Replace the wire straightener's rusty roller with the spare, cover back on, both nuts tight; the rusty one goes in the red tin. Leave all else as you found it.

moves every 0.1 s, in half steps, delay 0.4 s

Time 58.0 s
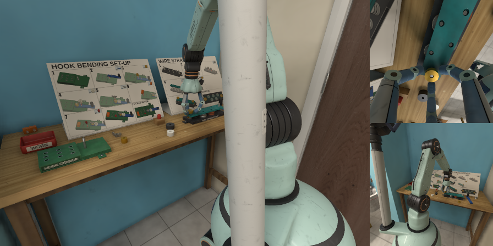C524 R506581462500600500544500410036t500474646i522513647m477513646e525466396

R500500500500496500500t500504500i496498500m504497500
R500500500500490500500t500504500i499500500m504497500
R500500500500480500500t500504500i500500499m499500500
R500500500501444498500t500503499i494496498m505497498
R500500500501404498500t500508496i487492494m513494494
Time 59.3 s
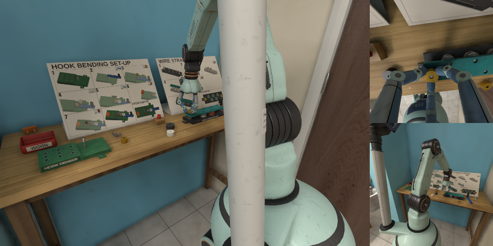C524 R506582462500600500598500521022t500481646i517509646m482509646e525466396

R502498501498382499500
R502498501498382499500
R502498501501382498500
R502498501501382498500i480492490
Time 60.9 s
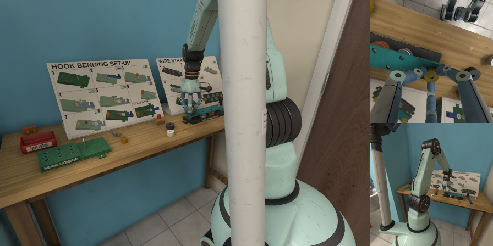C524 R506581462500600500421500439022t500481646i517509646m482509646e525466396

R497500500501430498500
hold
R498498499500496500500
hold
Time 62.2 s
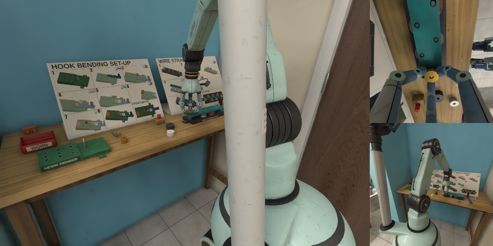C524 R506581462500600500499500400025t500480646i518509646m482510647e525466395

R500500500500616503500t500498500m499501500
R500500500499616502500
R500500500499614502500i501501500
R500500500500616500500
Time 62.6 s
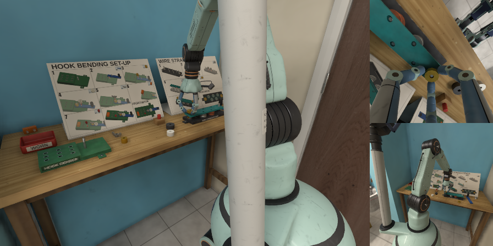C524 R506581462500600500427500431033t500476646i521512646m478512647e525466395

R500500500502614501500
R500500500500616503500
R500500500500616503500
R500500500500614503500
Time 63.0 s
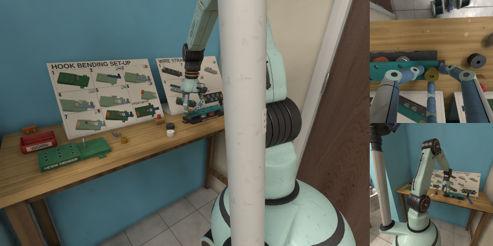C524 R506581462500600500401500512036t500474646i522513646m477513647e525466396

R500500500500616503500
R500500500499616502500
R500500500499616502500
R500500500500614503500
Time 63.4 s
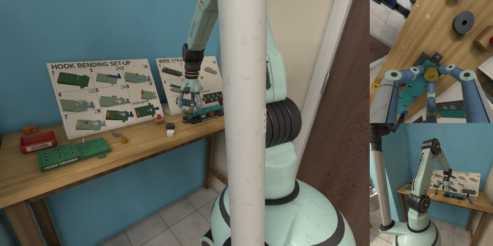C524 R506581462500600500445500584036t500474646i523513647m477513647e525466395

R500500500500616503500
R500500500500616503500
R500500500500616500500
R500500500500616500500
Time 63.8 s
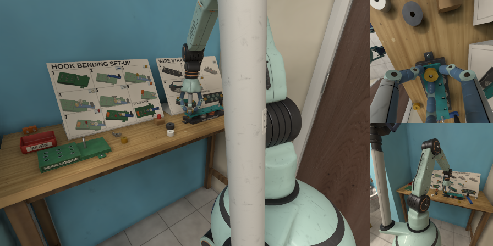C524 R506581462500600500529500596036t500474646i523513647m477513647e525466396

R500500500500618503500
R501500498500618503500
R500500500502614501500
R500500500500614500500
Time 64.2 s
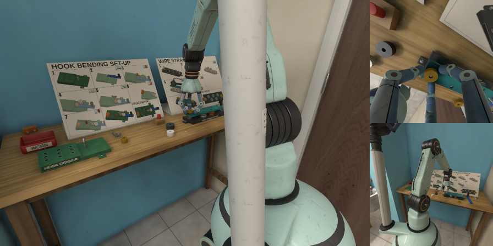C524 R506581462500600500587500549036t500474646i523513647m477513647e525466396

R500500500499614502500
R500500500500606503500
R500500500502566501500
R500500500500524500500
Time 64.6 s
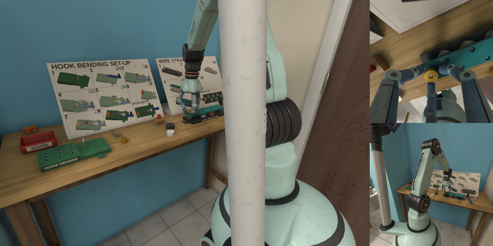C524 R506581462500600500588500453036t500474646i523513647m477513647e525466396

hold
hold
Rt500504501i496498500m505497500
hold
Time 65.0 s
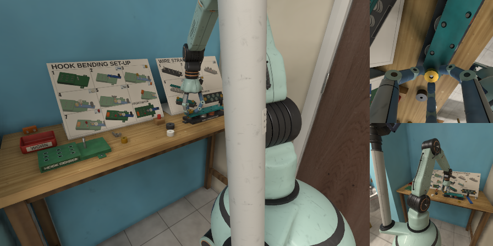C524 R506581462500600500544500410036t500474646i523513647m477513647e525466396

R498500499500496500500t500505500i496497500m505497500
R498500499500494500500t500506500i496497500m501500500
R500500500500492500500t500506500i496497500
R500500500500482500500t500503499i496498499m505497498
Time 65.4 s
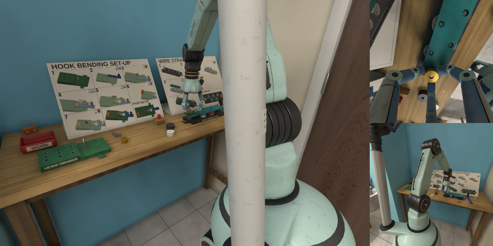C524 R506581462500600500544500410030t500477647i520512647m480511647e525466396

R500500500501442498500t500508495i489494494m514492493
R500500500501404498500t500511493i486490491m518490491
R500500500500386497500t500512494i486490491
R500498500500382497500t500513494i485489491m518490491
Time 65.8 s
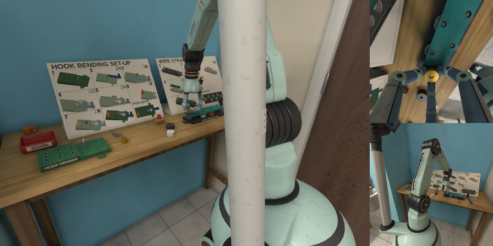C524 R506581462500600500552500414026t500481648i518511647m481511647e525466395

R500498500498384499500t500515493i483488490m520489489
R500498500500384500500t500516492i483488489m521489488
R500498500501382498500
R500498500501382498500m520489489
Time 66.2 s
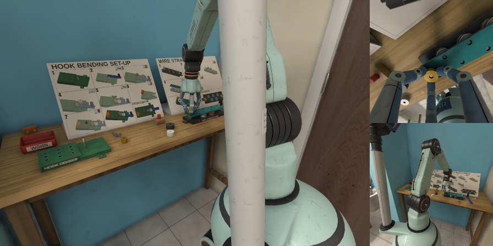C524 R506581462500600500598500478023t500481646i516511646m483510646e525466395

R500498500500382497500
R500498500500382497500
R500498500500380497500
R500498500498382499500
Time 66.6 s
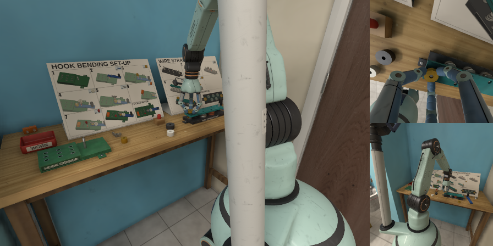C524 R506581462500600500578500562023t500481646i516511646m483510646e525466395

R500498500498384499500
R500498500501382498500i483487490
R500498500501382498500
R500498500500382497500
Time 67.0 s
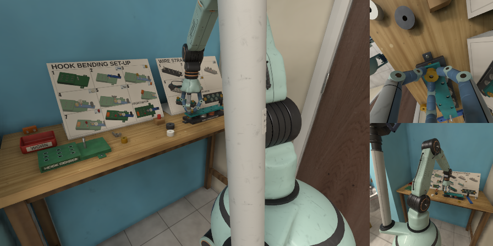C524 R506581462500600500501500600022t500481646i516510646m483510646e525466396

R500498500500384497500
R500498500500380497500
R500498500500382497500
R500498500498382499500
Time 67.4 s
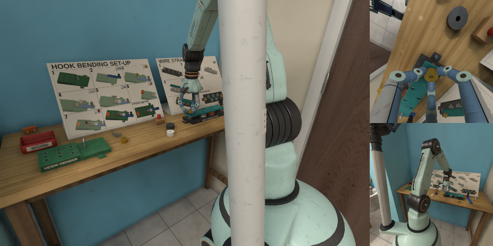C524 R506581462500600500423500564023t500481646i517510646m483510646e525466395

R500498500500382500500
R500498500501382498500
R500498500501382498500
R500498500500382497500
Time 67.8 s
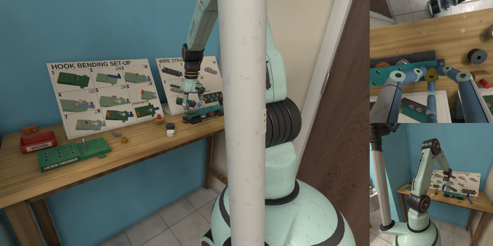C524 R506581462500600500400500491022t500481646i517510646m483510646e525466395

R500498500500384497500
R500498500501388498500i483486489m519488489
R502498501500432500500
R502498501500476500500
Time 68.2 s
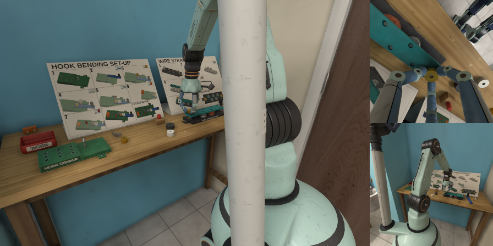C524 R506581462500600500454500411022t500481646i517510646m483510646e525466395

hold
hold
Rt500512495i487490492m514490492
R500498500500506500500t500504499i495496498m505497498
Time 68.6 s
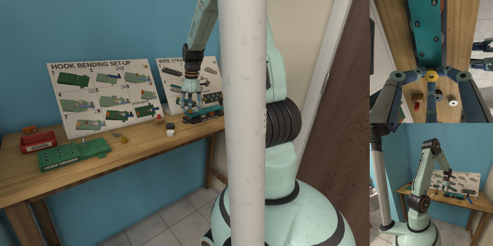C524 R506581462500600500506500400023t500481646i517510646m483510646e525466395

R500498500500524500500t500499500i501500500m499501500
R500498503500544500500t500497500i503502500m497502500
R500500500502574501500t500496500i504503500m496502500
R500500500502602501500t500496500
R500500500499612502500
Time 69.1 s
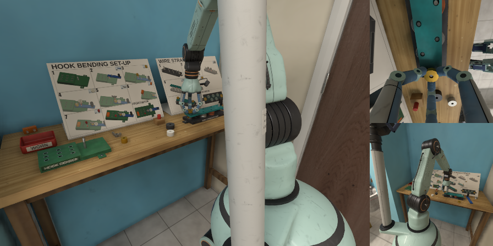C524 R506581462500600500503500400024t500480647i518510646m483511647e525466395

R500500500499614502500t500498500m498500500
R500500500500616503500
R500500500500616503500i501500500
R500500500499616502500
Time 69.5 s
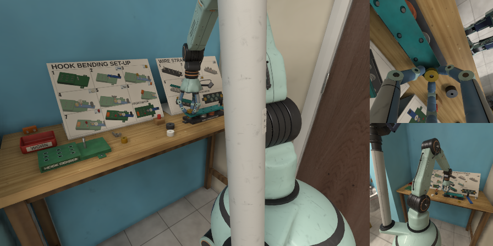C524 R506581462500600500444500417033t500476647i522513646m479513647e525466395

R500500500499616502500
R500500500500616503500
R500500500500614503500
R500500500499618502500
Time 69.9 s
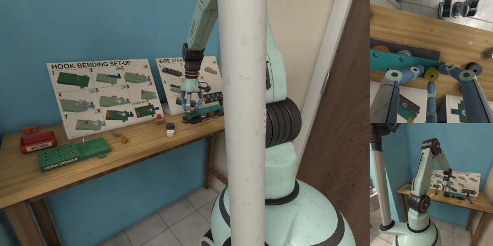C524 R506581462500600500402500479035t500474647i522513647m477513647e525466395

R500500500499618502500
R500500500502616501500
R500500500502614501500
R500500500500614503500
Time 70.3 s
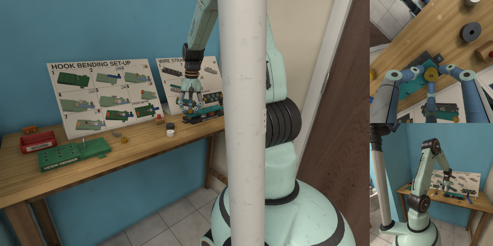C524 R506581462500600500428500570036t500474647i523513647m477513647e525466395

R500500500500616503500
R500500500499614502500
R500500500500616503500
R500500500500614503500
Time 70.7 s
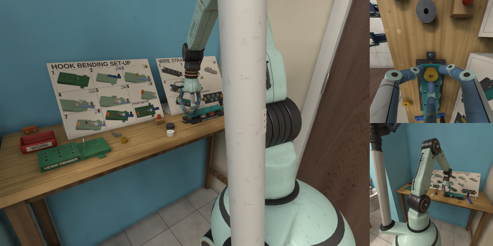C524 R506581462500600500497500600036t500474647i523513647m477513647e525466395

R501500498500616503500
R500500500499616502500
R500500500500616500500
R500500500502614501500
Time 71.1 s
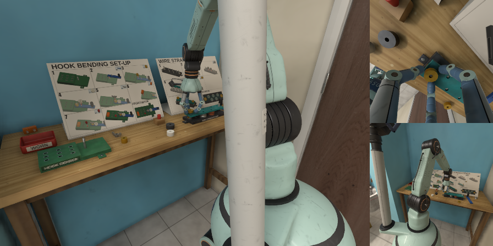C524 R506581462500600500582500558036t500474647i523513647m477513647e525466395

R498500499500616503500
R500500500500614503500
R500500500500606500500
R500500500500566500500
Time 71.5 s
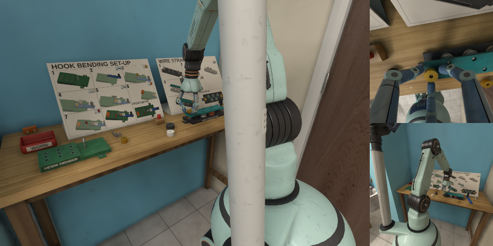C524 R506581462500600500599500485036t500474647i523513647m477513647e525466395

R500500500500524500500
hold
hold
Rt500505500i496498500m505498500
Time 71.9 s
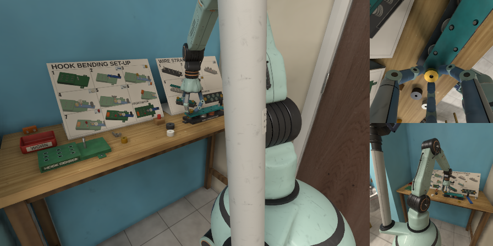C524 R506581462500600500548500412036t500474647i523513647m477513647e525466395

R500500500500498500500
R500500500500496500500t500505500i496498500m505497500
R500500500500496500500t500505500i496498500m505497500
R500500500500492500500t500500499i496498500m501499500
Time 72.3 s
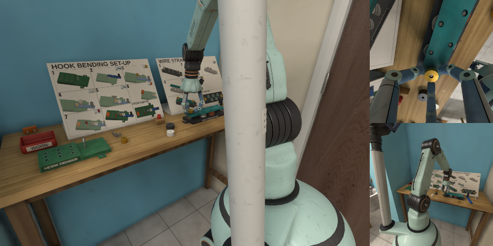C524 R506581462500600500544500410036t500474647i523513647m477513647e525466395

R500500500500480500500t500499499i498499500
R500502500500442500500t500508497i493496496m510495495
R500502500498404499500t500514495i486491492m517491491
R500500500500388497500t500514495i485490492m518491491
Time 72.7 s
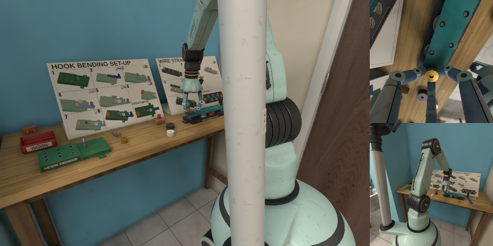C524 R506581462500600500548500412026t500479647i518511647m482511648e525466395

R502500501501382498500t500514494i483489491m520491490
R502500501501382498500t500515493i482488489m521490488
R502500501500382497500t500516492i481487488m523490487
R502500501500382497500m523491488
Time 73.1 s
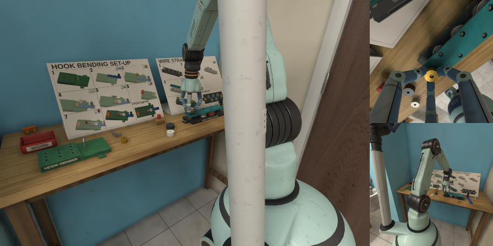C524 R506581462500600500585500447023t500481646i517511646m482509647e525466395

R502498501498382499500
R502498501498382499500
R500500503501384498500
R500500503501382498500
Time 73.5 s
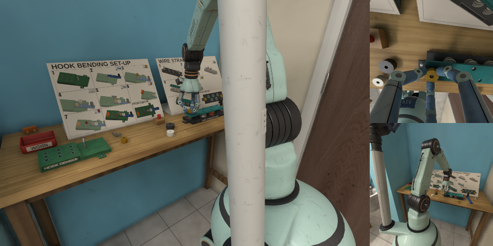C524 R506581462500600500590500543022t500482646i516511646m482508646e525466395

R500498503501380498500
R500498503500382497500
R500500503500382497500
R499500502501380498500
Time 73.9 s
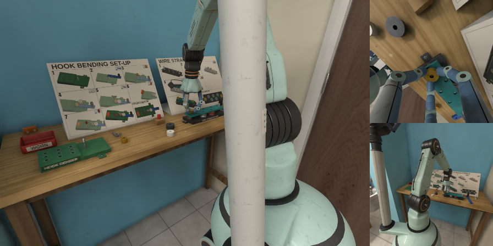C524 R506581462500600500534500594022t500482646i516511646m483508646e525466395

R499498502501384498500
R499500502500382497500
R499500502500382497500
R499498502501382498500i481488489m523492488
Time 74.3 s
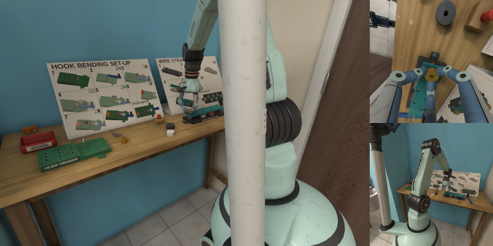C524 R506581462500600500439500579022t500482646i517510646m483508646e525466395

R499500502501384498500
R500500500500382497500
R498498499500384497500
R498500499498382499500
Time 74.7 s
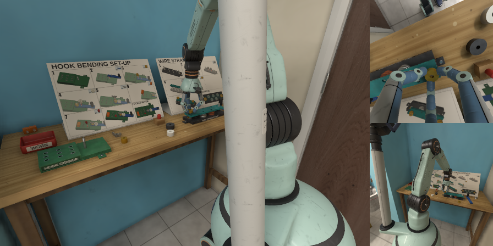C524 R506581462500600500400500502022t500482646i517510646m483509647e525466395

R500500500500382500500
R500500500501382498500
R501500498501392498500
R501500498501432498500
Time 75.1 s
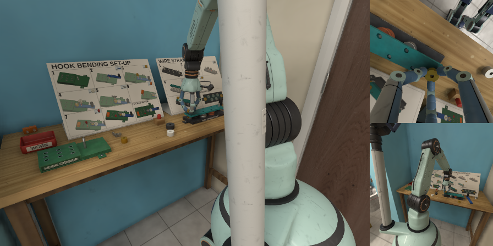C524 R506581462500600500428500431022t500482646i517510646m483509647e525466395

hold
R501500498500496500500
hold
hold
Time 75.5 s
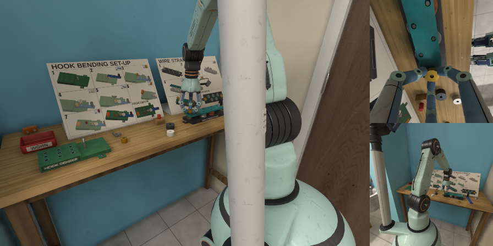C524 R506581462500600500504500400022t500482646i517511646m483509647e525466395

Rt500512494i485491492m517494491
R501500498500506500500t500504499i495497498m506498498
R501500498500522500500t500499500i501500500m499500500
R501500498500544500500t500497500i503502500m497501500
R500500500499572502500t500496500i504503500m496502500
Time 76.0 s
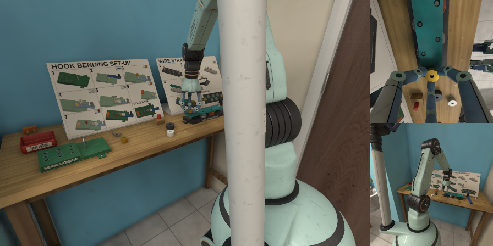C524 R506581462500600500506500400022t500482646i517511646m483509647e525466395

R500500500499596502500t500495500i504503500m495503500
R502500501499608502500t500495500i503501500m497503500
R500500500500612503500t500498500
R500500500502610501500
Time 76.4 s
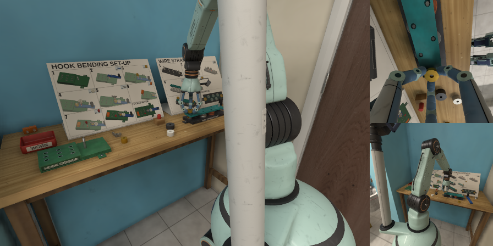C524 R506581462500600500482500402028t500478647i519512646m481510647e525466395

R500500500500610500500
R500500500499610502500
R500500500500612503500
R500500500500612503500
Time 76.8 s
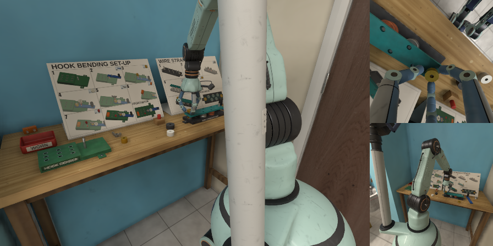C524 R506581462500600500416500445036t500474647i523513646m477513647e525466395

R500500500500610503500
R500500500499612502500
R500500500499612502500
R500500500500610503500
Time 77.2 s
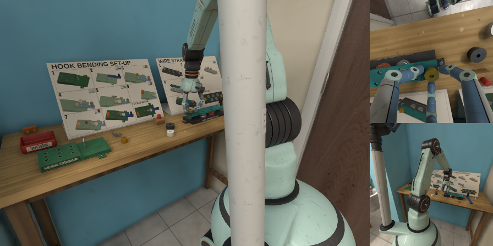C524 R506581462500600500403500526036t500474647i523513646m477513647e525466395

R500500500502610501500
R500500500500612500500
R500500500500610503500
R500500500500608503500
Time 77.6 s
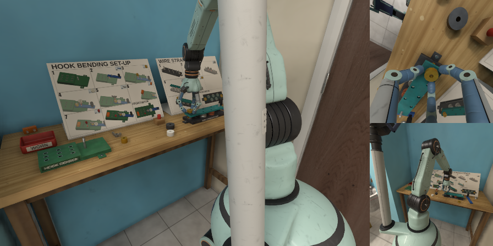C524 R506581462500600500446500584036t500474647i523513646m477513647e525466395

R500500500500600503500
R500500500500564500500
R500500500
hold
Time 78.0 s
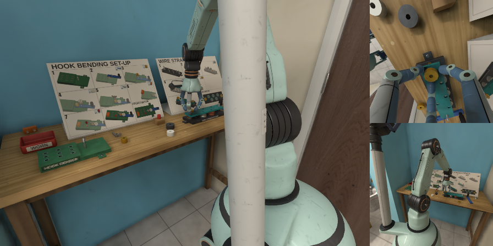C524 R506581462500600500527500596036t500474647i523513646m477513647e525466395

hold
Rt500505500i496498500m505497500
hold
R500500500500498500500t500505500i496498500m505497500
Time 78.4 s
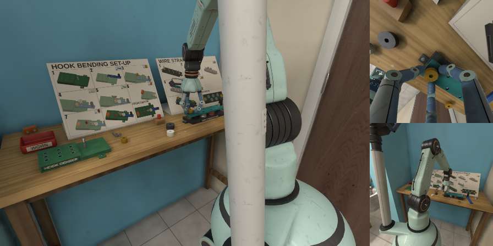C524 R506581462500600500569500572036t500474647i523513646m477513647e525466395

R500500500500494500500t500505500i496497500m505497500
R500500500500490500500t500500499i496497500m501499499
R500500500500482500500t500499500i496497500
R500500500500448500500t500506498i495497498m507496497
R500500500500410500500t500512496i489493494m515492494
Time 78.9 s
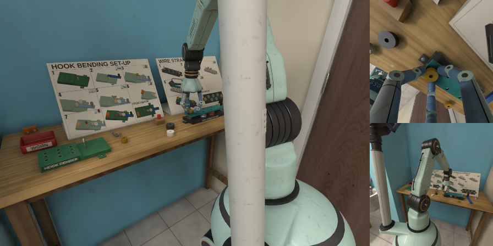C524 R506581462500600500568500573027t500479647i519511647m481511647e525466395

R498500499498392499500t500515494i486490491m518490491
R500498500500390497500t500516493i485488490m518490490
R500498500501392498500t500517492i483487489m520488489
R500498500501390498500i482486488m520488488
